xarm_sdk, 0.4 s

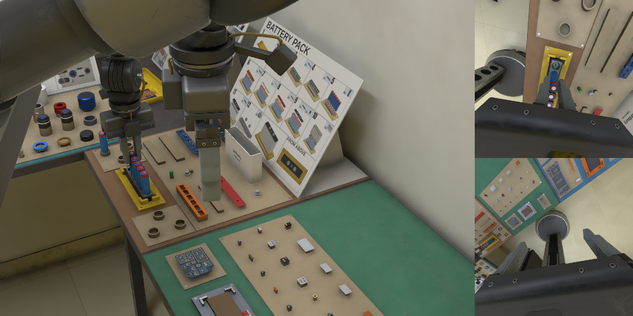R 372 -107 458, 0 0 -100, 0 -100 0, 110. L 220 515 68, 0 0 -100, 93 36 0, 17. Base. Camera 350 -723 868, 8 83 -55, 99 -10 -1
right.set_servo_cartesian([371.8, -106.6, 457.7, 180.0, 0.0, 0.0])
right.set_gripper_position(850)
left.set_servo_cartesian([220.1, 515.1, 68.3, 179.7, 0.0, 110.9])
left.set_gripper_position(129)
base.move(0.0, 0.0, 0.0)

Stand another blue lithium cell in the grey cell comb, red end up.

right.set_servo_cartesian([371.9, -106.9, 457.7, 180.0, 0.0, 0.0])
left.set_servo_cartesian([221.0, 515.0, 65.7, 179.7, 0.0, 110.9])
left.set_gripper_position(54)
